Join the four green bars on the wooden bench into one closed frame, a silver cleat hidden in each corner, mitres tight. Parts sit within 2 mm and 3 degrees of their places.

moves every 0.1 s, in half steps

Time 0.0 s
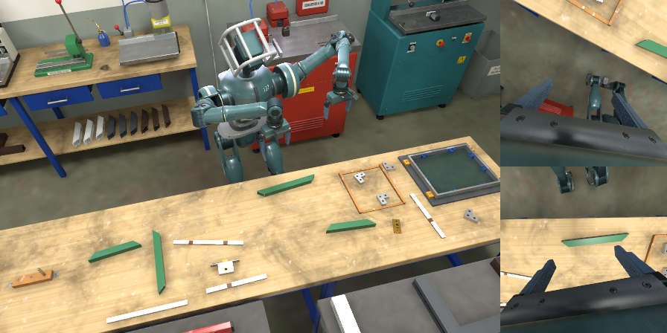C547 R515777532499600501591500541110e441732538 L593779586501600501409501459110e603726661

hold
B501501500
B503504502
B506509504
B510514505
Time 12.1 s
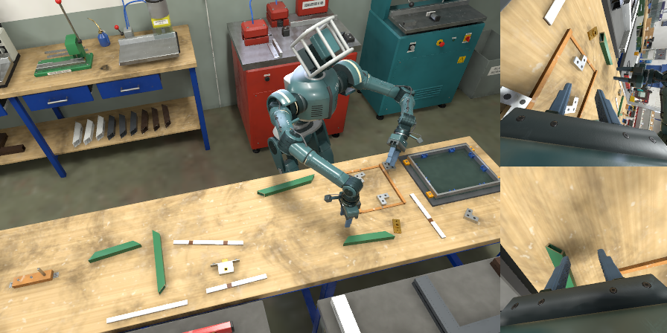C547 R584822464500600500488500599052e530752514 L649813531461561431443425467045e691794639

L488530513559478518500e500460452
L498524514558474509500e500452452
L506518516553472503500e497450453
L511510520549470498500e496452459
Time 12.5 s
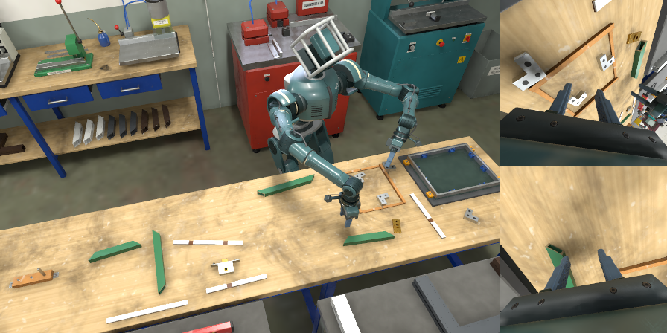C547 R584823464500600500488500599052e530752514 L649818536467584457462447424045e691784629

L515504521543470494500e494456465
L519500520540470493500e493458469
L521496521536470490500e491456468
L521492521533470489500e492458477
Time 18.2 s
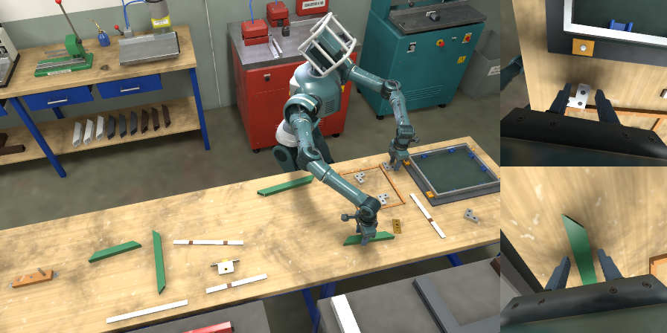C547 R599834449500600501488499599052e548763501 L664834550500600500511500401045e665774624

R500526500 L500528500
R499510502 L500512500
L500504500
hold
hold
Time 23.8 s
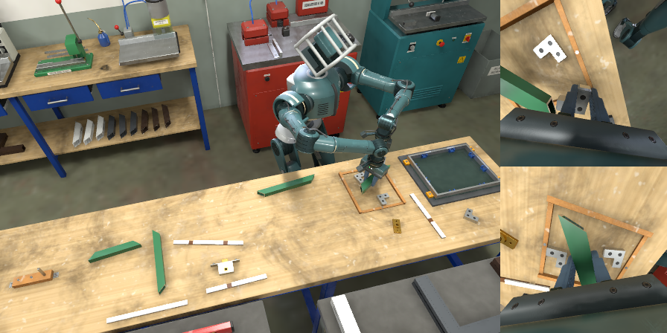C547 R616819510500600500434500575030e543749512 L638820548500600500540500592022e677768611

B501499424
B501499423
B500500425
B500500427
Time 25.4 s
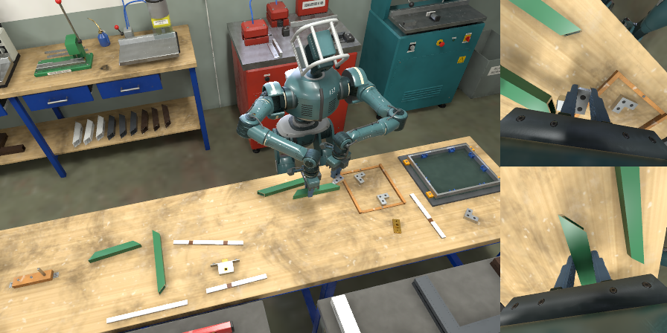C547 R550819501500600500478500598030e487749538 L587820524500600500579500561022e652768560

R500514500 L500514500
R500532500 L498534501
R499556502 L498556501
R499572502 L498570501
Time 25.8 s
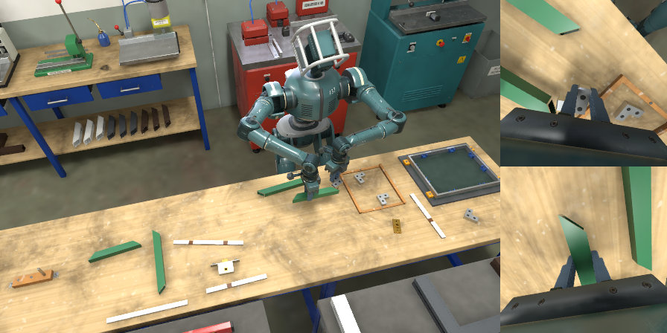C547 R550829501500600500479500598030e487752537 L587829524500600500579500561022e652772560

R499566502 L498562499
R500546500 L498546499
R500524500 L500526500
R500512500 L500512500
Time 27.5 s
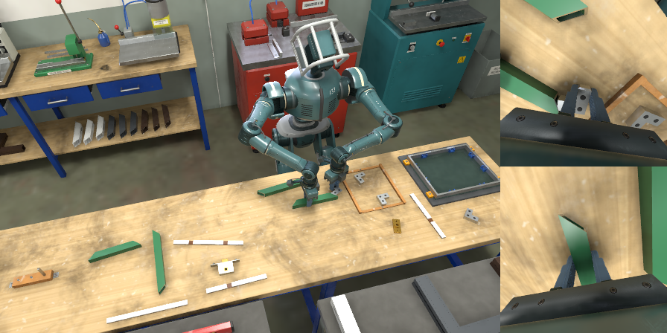C547 R550837501500600500479500598030e488757536 L588837520503600500582497557022e649777559

L512498489498536499500e506492502
L510498486498536499500e504492501
L506498485498536499500e502496501
L503498489498534499500e502498501
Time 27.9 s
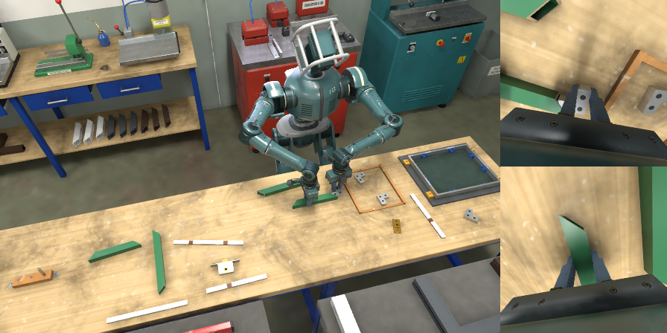C547 R550837501500600500479500598030e489757536 L590837517503600500595497532022e649776559

L496498493498522499500e496498499
R498504501 L491498495
L490498497
L496498499499500502500
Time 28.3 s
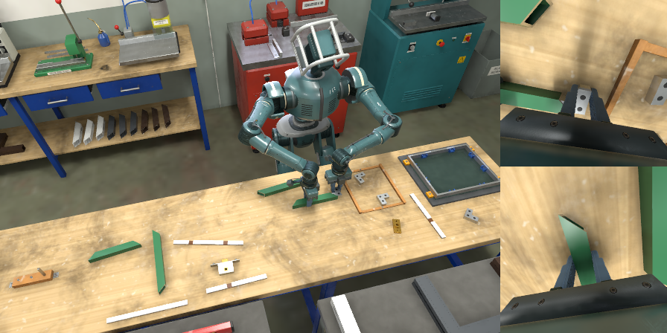C547 R550837501500600500478500598030e488757536 L589837516503600499597497523022e648776559

hold
hold
L489498497
L476498495
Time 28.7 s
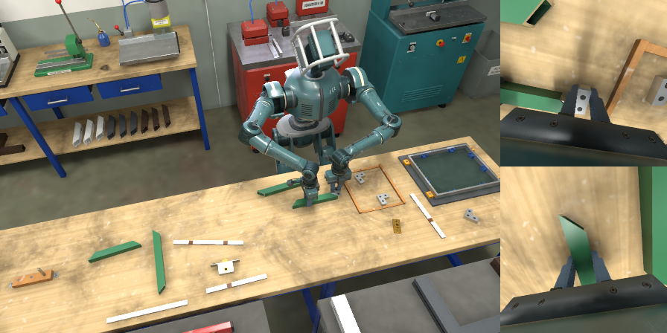C547 R550837501500600500478500598030e488757536 L588837516503600500597497523022e647776559

L475498494
L478500496
L485500495
L489498497
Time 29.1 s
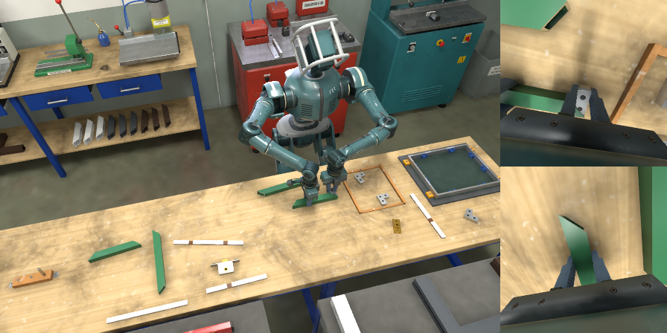C547 R550837501500600500478500598030e488757536 L584837515503600499597497523022e643776558

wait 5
R500500500500500500500
hold
hold
hold
R500498500
hold
hold
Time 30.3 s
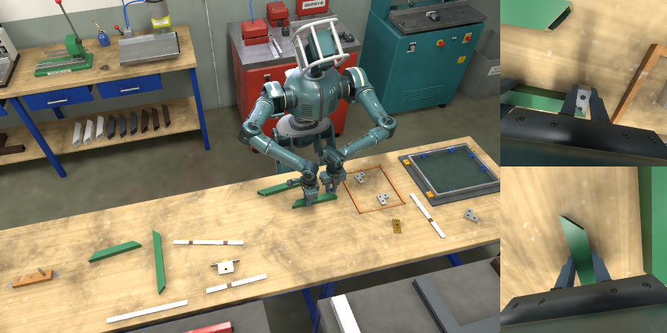C547 R550837501500600500478500598030e488757536 L583837515503600499597497523022e642776557

hold
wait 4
R500500500500500500518 L498500499500500500519
hold
hold
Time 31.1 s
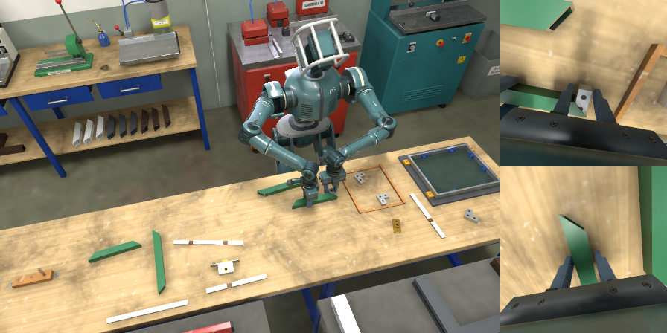C547 R550837501500600500478500598044e488757536 L583837515503600499597497523041e642776557

L502502501
R500500500500500500505 L502500501500500500504
R499492502 L502490501
R501480502500498500500 L502476501500498500500
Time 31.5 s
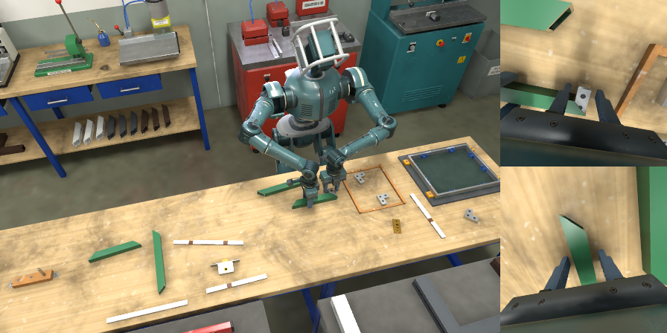C547 R550836501500600500478500598053e488756536 L583836515503600499597497523045e642776557

R504466501500488500500 L506464500500484500500
R506456502500472500500 L515458498500468500500
R508464502499450502500 L524468497502448501500
R510480503499430502500 L532482497502430501500
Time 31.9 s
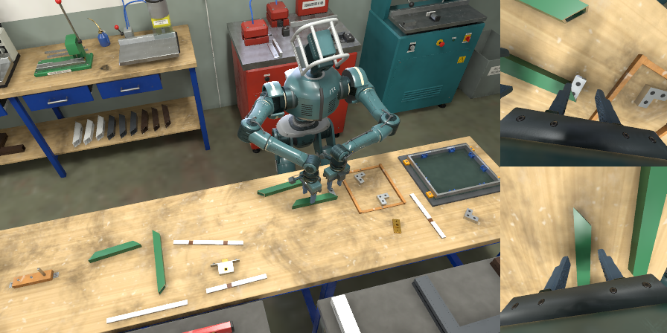C547 R551828502499600500451500587053e488753537 L587828514503600500585498552045e644773558

R513490504502420501500 L537490494502422501500e527490508
R514492502502416501500 L537492494501418502500
R514494502500414500500 L537494494501416502500
R513496504500416500500 L537496496502416501500
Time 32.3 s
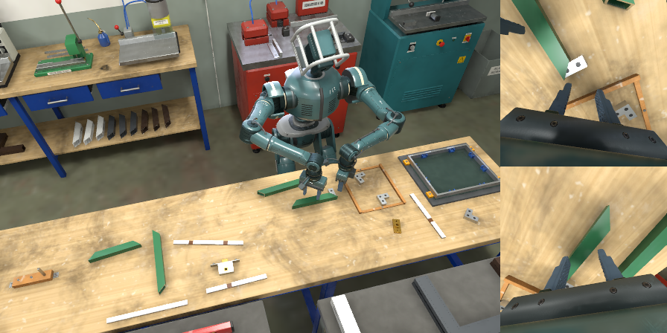C547 R554826502500600500409500541053e489754536 L595826513502600502539498592045e650772560

R513498504499416502500 L537498494502416501500
R514498502499414502500e509498498 L537498494502416501500
R514500502500414500500 L537498494502416501500e522496509
R514500502500414500500 L537498494502416501500e526496512
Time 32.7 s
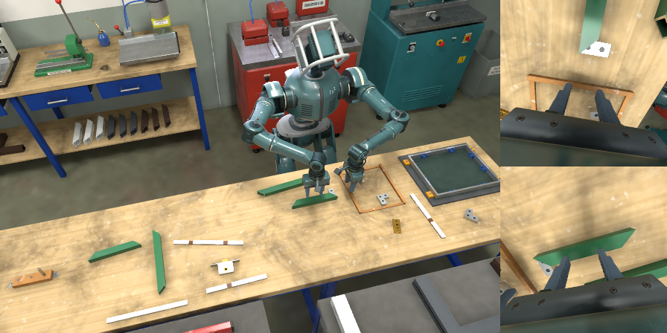C547 R557826503499600500403500477053e492755535 L603826512501600503475497597045e656772562

R511500503500416500500 L535500494501416502500e526498512
R513500504500414500500 L537500494501414502500
R513498504500414500500 L537498494502416501500
R513496504500414500500 L537498494502416501500
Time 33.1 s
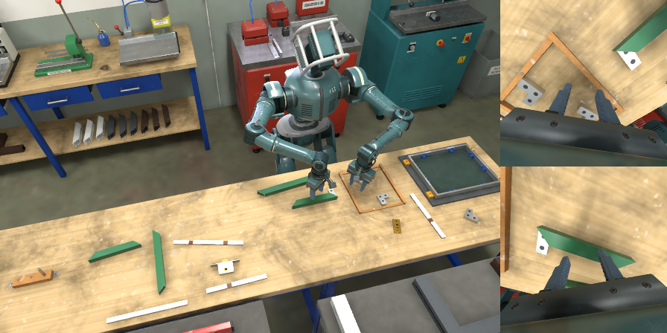C547 R560826504500600500437500422053e493757534 L611826511499600503422497562045e661772564

R514490502500414500500 L537498494500416500500
R514488502500414500500 L537500494500416500500
R514488502500416500500 L537500494501416502500e521498513
R511490503499422502500 L537500494501416502500e521492513
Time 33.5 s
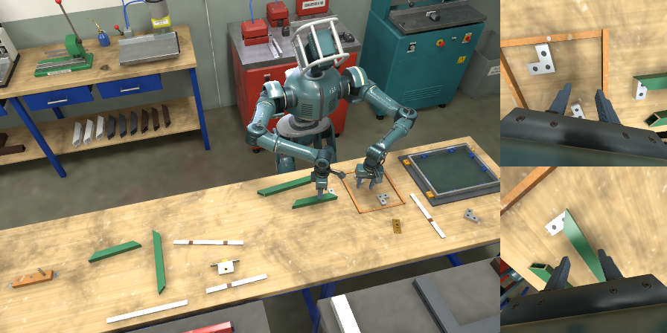C547 R563823504500600500496500400053e495757534 L620826510498600501400498503045e666773567

R508492502500440500500 L537498494501416502500
R506494502500462500500 L535498494501416502500
R502498501500480500500 L538498492502416501500
R502500501 L538498492502416501500
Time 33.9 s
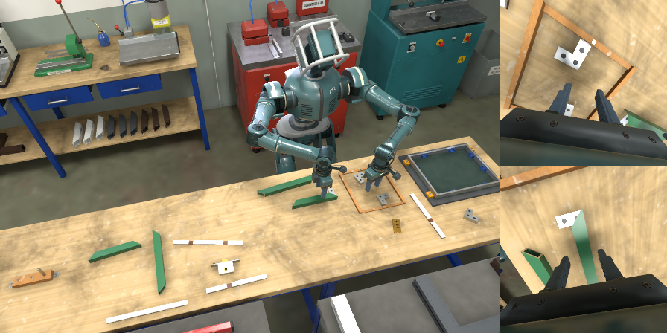C547 R564822505500600500522500402053e496758533 L628825509497600500418498442045e670773570

L537498494501416502500
L537496494501416502500e517496513
L539494495502416501500e514492510
L537492494500418500500e515494513
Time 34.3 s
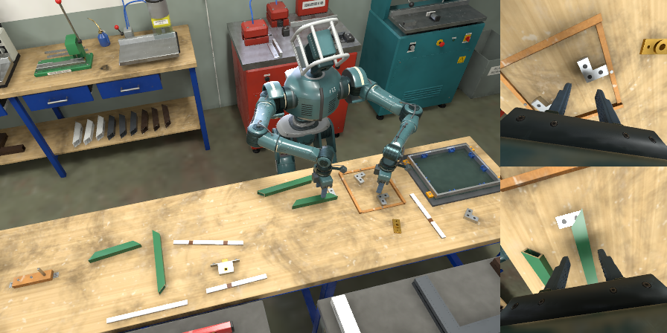C547 R564822505500600500522500402053e496758533 L635824508498600499462498408045e674772573

L537492494500418500500e512498510
L533492493501424502500e508496507
L526494495501440502500
L518496497500462500500
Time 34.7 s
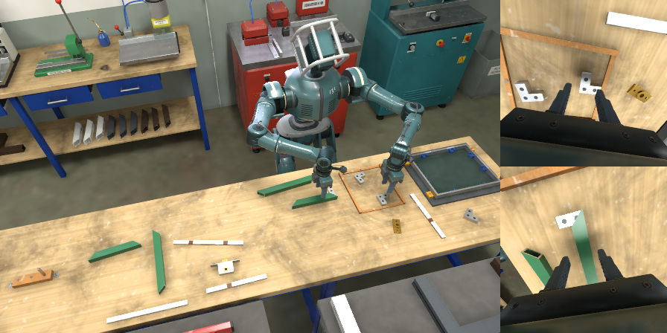C547 R564822505500600500522500402053e496758533 L643823507499600498519498402045e676772574

L509496498500482500500
L502500501500494500500
hold
hold
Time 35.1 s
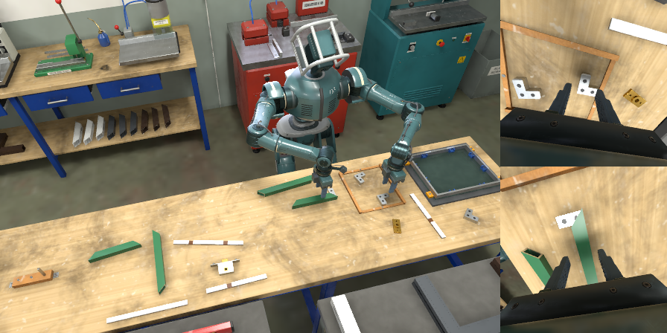C547 R564822505500600500522500402053e496758533 L644823507499600497525498403045e676771575

R500520500 L501518496
R499540498 L504540495
R499558498 L504558495
R501564498e507522496 L502566494
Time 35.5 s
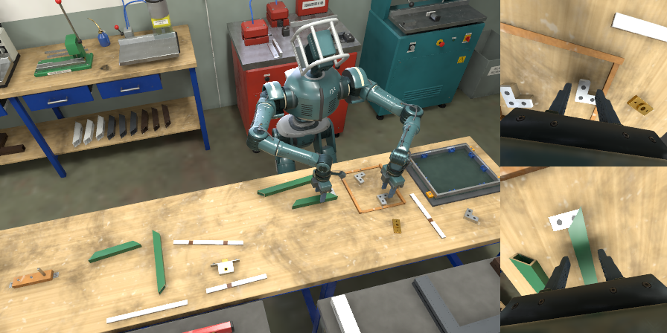C547 R564832504500600500522501402053e496762533 L644832506500600498525498403045e676775575

R500548500 L501552496501500498500
R500528500 L501530498
L500510500
R500502500
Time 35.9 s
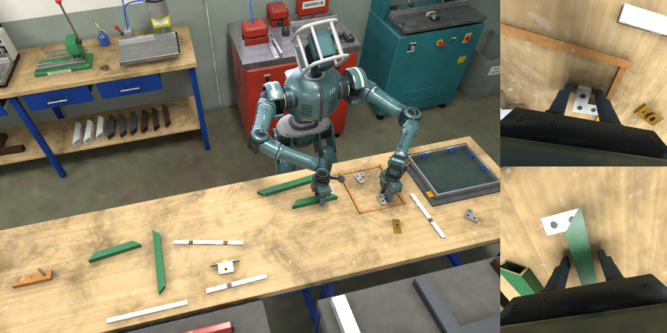C547 R564837504500600500522500402053e497764532 L644838506500600498524498403045e675779574

hold
hold
R500500500500500500460 L500500500500500500460
R500500500500500500460 L500500500500500500460
R500500500500500500460 L500500500500500500460
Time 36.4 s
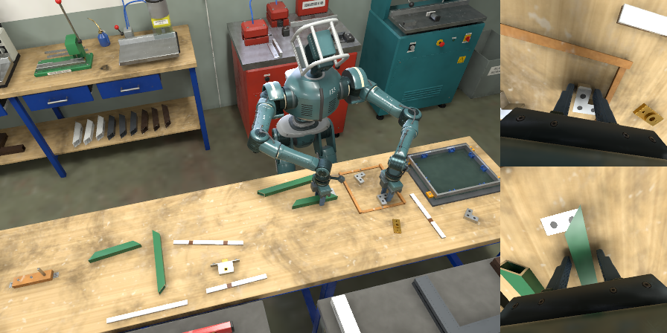C547 R564837504500600500522500402044e497764532 L644838506500600498524498403032e675779574

R500500500500500500460
R500500500500500500465
hold
hold
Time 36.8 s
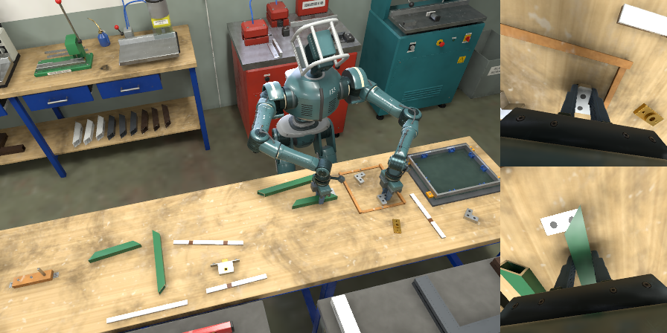C547 R564837504500600500522500402030e497764532 L644838506500600498524498403022e675779574

hold
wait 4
R500490500 L498488499500502500500
R500478500 L496476501500506500500
R498464499498506499500 L481466501500522500500e494478492
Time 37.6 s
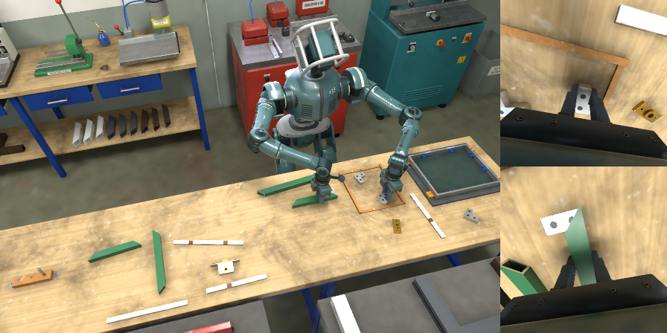C547 R564836504500600500522500402030e497763533 L644836506500600498522498403022e675778574

R496456501500516500500 L466462500500540500500
R493460502500532500500 L449470497501560498500
R493468502500546500500 L435484495501576498500
R491480502500556500500 L428492495499584498500
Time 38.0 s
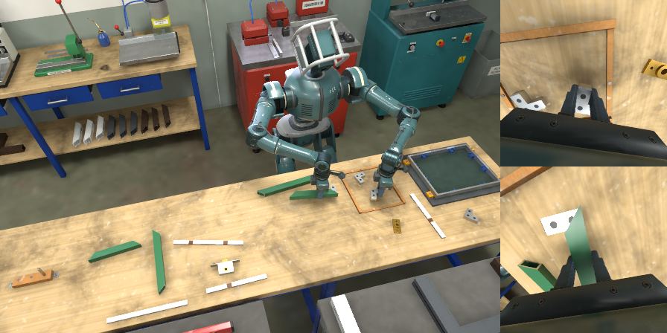C547 R563827505500600500499500400030e495759533 L633830505500600499479499402022e670774570

R489488501501562498500 L430496496499584498500
R489492503501566498500 L430498496499584498500e461492476
R489494503500568500500 L430500496501584498500e456494474
R489496503500566500500 L430500496501584498500e453496476
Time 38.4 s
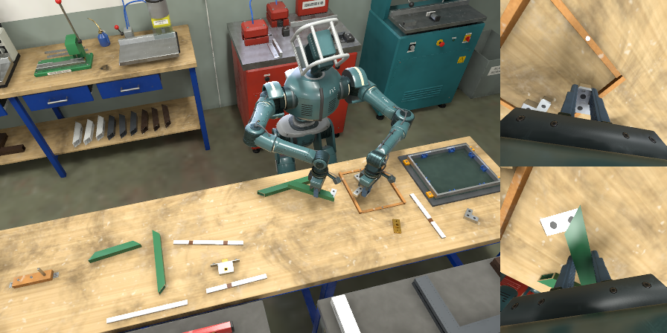C547 R561826505500600500451500413030e493757534 L618829503500600499425499434022e661774564

R489494501500566500500 L428502497500584500500e452498477
R487496500500568500500 L428504495498584499500
R487498502500568500500 L432510496498582499500
R489498503500568500500 L442520497500570500500
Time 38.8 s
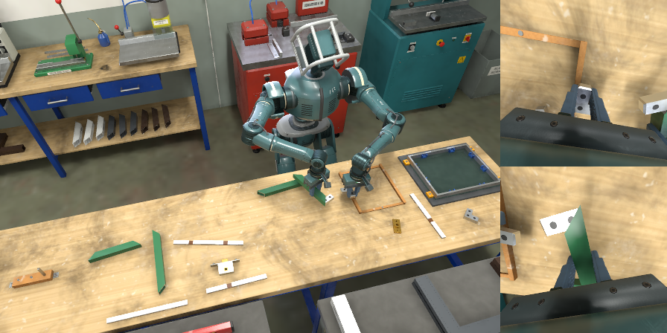C547 R558825505500600500414500448030e491756535 L602830502499600500400499492022e650774560

R489498503500568500500e493490504 L452528498500556500500
R489498501501568498500e490490505 L471532498498536499500
R489498501501566498500e490492505 L488532498498516499500
R489500503500566500500e493492504 L498524499
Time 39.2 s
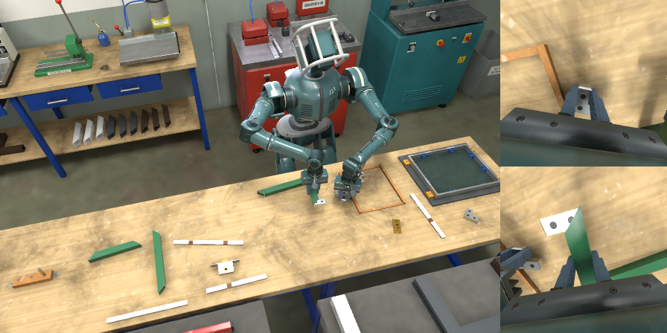C547 R556825506500600500400500491030e489754536 L596836502500600500402500521022e644777558

R489500503500568500500 L500512500
R489500503500568500500 L500506500
R489502501500568500500
R489502501500566500500
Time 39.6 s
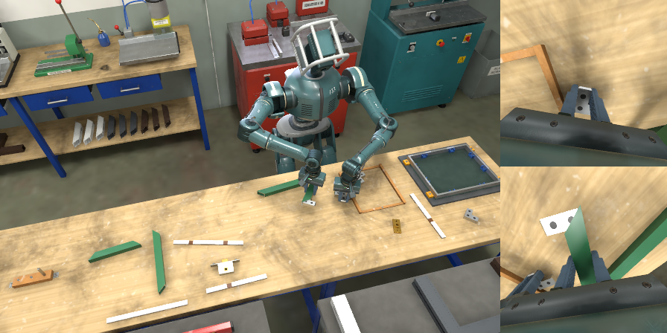C547 R553825506500600500412500548030e487753537 L595838502500600501402500522022e643778558

R487504500500566500500
R487506500501568498500
R489506501501566498500e492490506
R491510502500562500500e497494503
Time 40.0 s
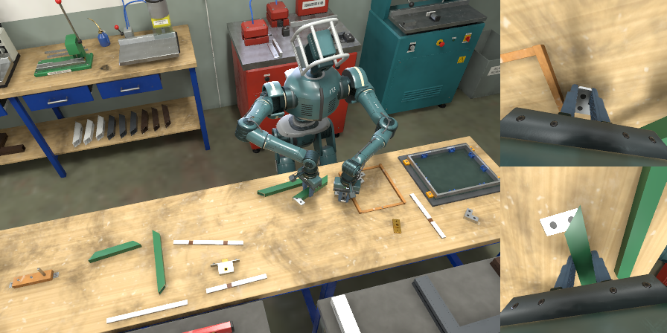C547 R550827507500600500447500585030e485752538 L595838502500600501402500522022e643778558

R491518502500554500500e496504501
R494530500500540500500e499510498
R496536501500526500500e501514496
R498538499e506512495
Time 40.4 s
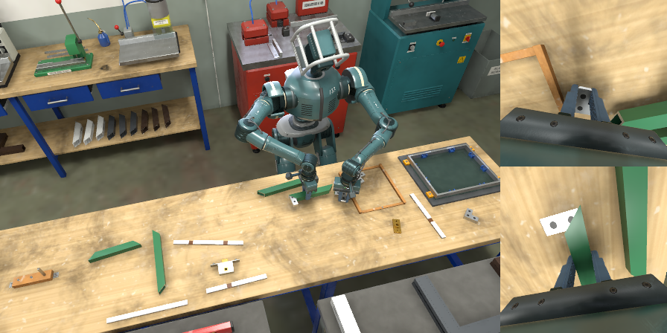C547 R549833507499600500476500597030e485754538 L595838502500600501402500522022e643778558

R498532499500504500500e506512495
R501518498
R500510500
hold
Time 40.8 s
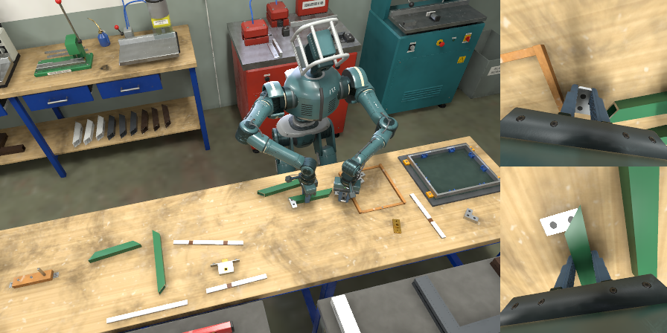C547 R549837507499600500478500598030e485756537 L595838502500600501402500522022e643778558

R500504500
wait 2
L497500497
L493494496
L488494498
